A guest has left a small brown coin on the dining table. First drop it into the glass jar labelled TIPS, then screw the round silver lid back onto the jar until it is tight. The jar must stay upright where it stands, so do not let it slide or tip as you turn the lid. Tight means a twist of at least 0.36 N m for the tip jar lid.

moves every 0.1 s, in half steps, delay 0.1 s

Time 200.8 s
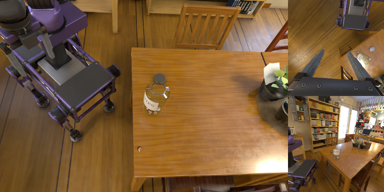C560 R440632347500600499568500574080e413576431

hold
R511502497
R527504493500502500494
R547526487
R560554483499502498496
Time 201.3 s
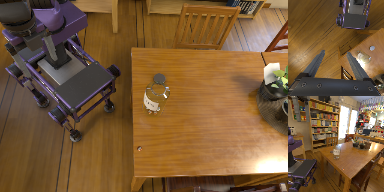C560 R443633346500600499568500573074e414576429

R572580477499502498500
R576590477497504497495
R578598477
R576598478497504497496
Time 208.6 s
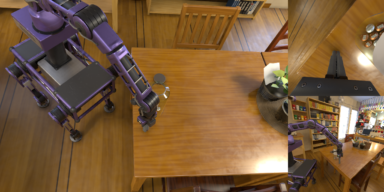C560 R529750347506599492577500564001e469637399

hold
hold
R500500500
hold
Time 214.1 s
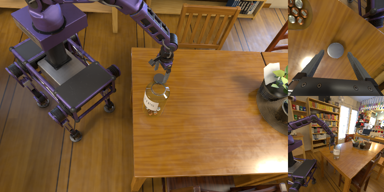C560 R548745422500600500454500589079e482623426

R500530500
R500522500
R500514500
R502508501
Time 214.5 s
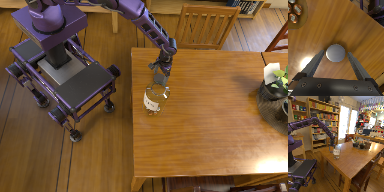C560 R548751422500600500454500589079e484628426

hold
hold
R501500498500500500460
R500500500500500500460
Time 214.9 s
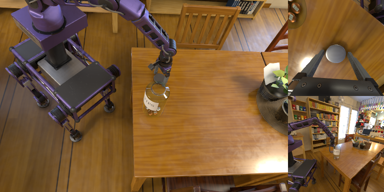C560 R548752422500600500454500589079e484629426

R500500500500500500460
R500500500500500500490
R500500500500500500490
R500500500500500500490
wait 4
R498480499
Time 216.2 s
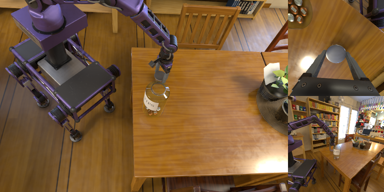C560 R548743421500600500450500586065e481623425

R496392476501454502500e455450476
R494392467499452502500e453456473
R492396459500452500500e455460476
R489400446502450501500
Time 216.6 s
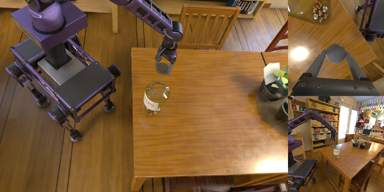C560 R547721417500600500425500566065e472612421

R487410432502452501500
R482424419500452500500
R482438411500452500500
R482460409500456500500
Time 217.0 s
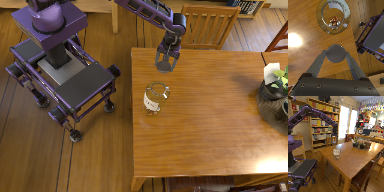C560 R544701403500600500406500534065e463606415

R481478412500460500500
R484490426500468500500
R489496439500474500500
R492504461
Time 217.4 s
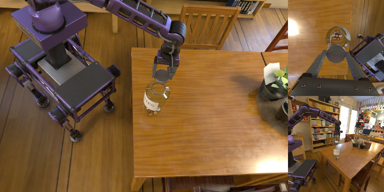C560 R540694384500600500400500506065e458608407

R494504474
R497502487
hold
hold
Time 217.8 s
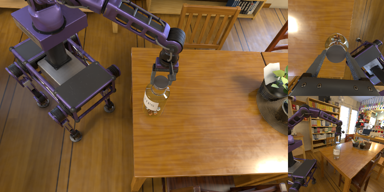C560 R539695378500600500400500500065e458610405

R500500500500498500500
hold
hold
hold
R499508498
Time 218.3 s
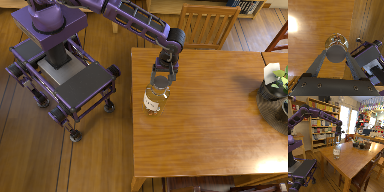C560 R539695378500600500400500499065e458610405

R497518495
R497524495
R499526498
R498524499
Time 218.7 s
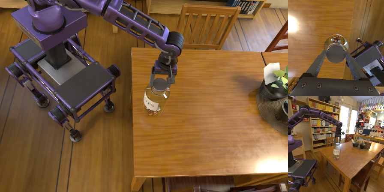C560 R538699377500600500400500499065e458612404

R500520500
R500514500
R500510500
hold
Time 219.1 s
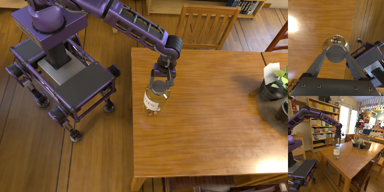C560 R538702377500600500400500499065e458613403

hold
R500508500500504500500
R500512500500522500500
R500518500499544502500
R502520501499568502500
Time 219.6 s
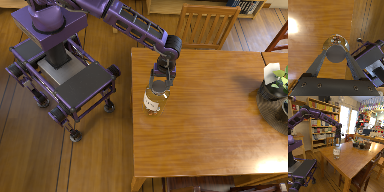C560 R538702377500600500400501505065e458612404

R500522500500586500500
R500524500500596500500
R500524500499596502500
R502524501499596502500
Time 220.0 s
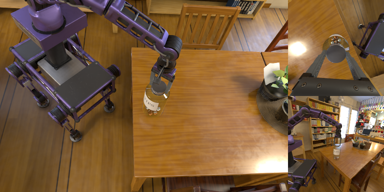C560 R538702377500600500419500559065e460611407

R500524500500596500500
R500524500500598500500
R502524501499598502500
R502524501499598502500
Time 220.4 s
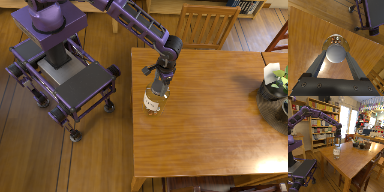C560 R538703377500600500486500599065e464609412

R500524500500598500500
R500524500500598500500
R500524500499598502500
R502524501499596502500
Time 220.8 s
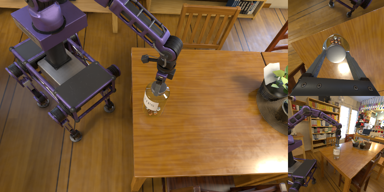C560 R538703377501600500546500589065e466609415

R500524500499596502500
R500524500499598502500
R500524500499598502500
R500524500499596502500
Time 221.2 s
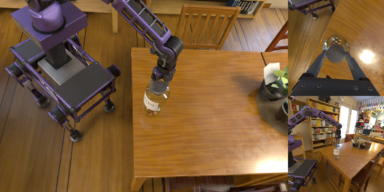C560 R538703377500600500593500537065e468608420

R500524500499598502500
R500526500499598502500
R500524500499598502500
R500524500499596502500
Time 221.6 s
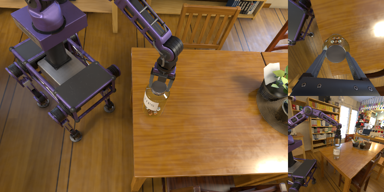C560 R538703377500600500595500468065e471608424

R500526500499592502500
R500526500499572502500
R500524500499550502500
R500524500499526502500
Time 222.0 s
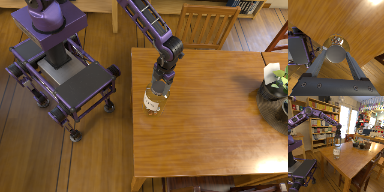C560 R538703377500600500558500418065e474609428

R500524500499510502500
hold
hold
R501516498
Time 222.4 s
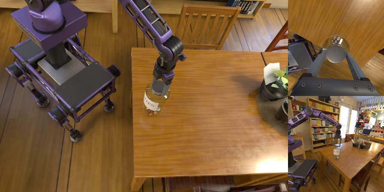C560 R538703377501600500548500412065e474609429

R499508498501500502513
hold
R498508499
hold
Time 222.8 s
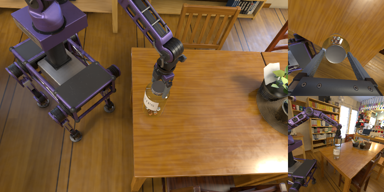C560 R538704377500600501548501412078e474610428

R500494500
R500480500
R502464501
R502468501
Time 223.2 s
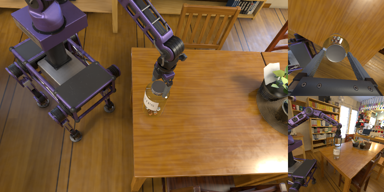C560 R538701377499600500548501412078e474609428

R500482500500500500467
hold
hold
hold
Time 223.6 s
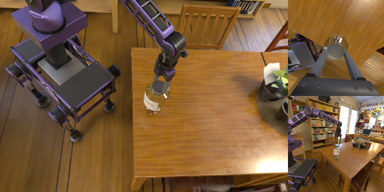C560 R538698377500600500548500412048e473608429

R500502500
R500510500
R500518500
R500522500
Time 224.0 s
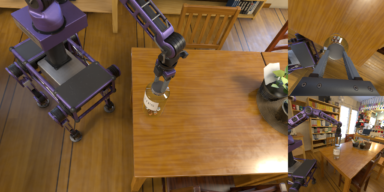C560 R538699377499600500548501412045e473608429

R500518500
R499520502
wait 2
R500524500501506502500
R500530500501512502500
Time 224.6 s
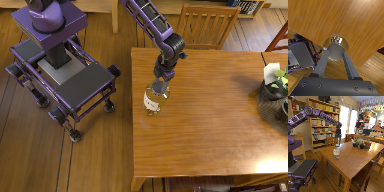C560 R538700377500600500548500412045e473608429

R499538502501522502500
R499540502501532502500
R499542502501538502500
R499544502501542502500
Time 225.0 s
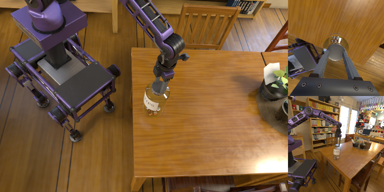C560 R538700377500600500535500406045e474609429

R499546502501536502500
R499546502501524502500
R498544499501516502500
R503504497500498500500
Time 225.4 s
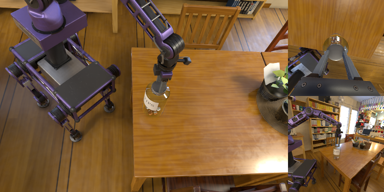C560 R538700377500600500513500401045e475609431

hold
R502506499500498500500
hold
hold
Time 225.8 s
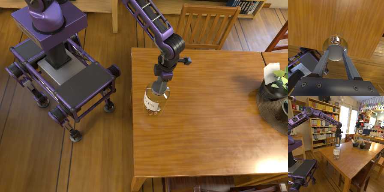C560 R539700376500600500515500401045e475609431

R499486502
R499466502
R495438505
R485424509500500500522
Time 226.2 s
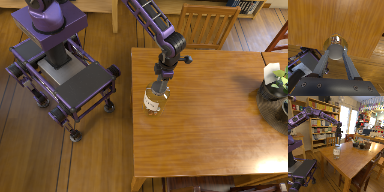C560 R539697377500600500515500401045e474608431

R466424520
R451434529500500500531
R448452534
R453472529
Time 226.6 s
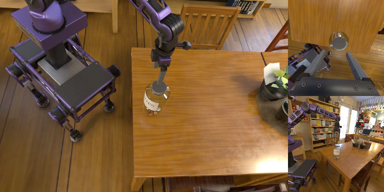C560 R532681381501600500515500401078e466597436

R465486522
R478492515
R490498506
R496500501
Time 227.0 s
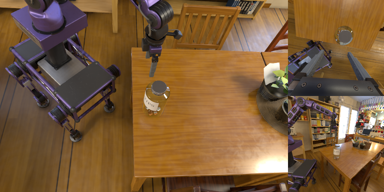C560 R524677386501600500515500401080e459590441

hold
R500500500
hold
hold
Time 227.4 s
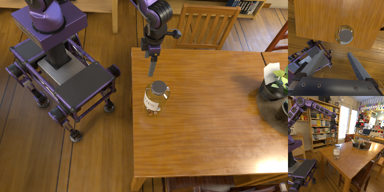C560 R524677386500600500515500401080e459590441

hold
hold
hold
hold
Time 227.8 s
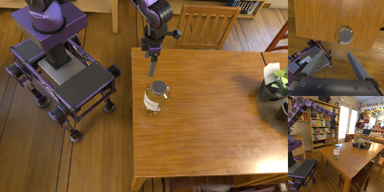C560 R524677386500600500515500401080e459590441

done
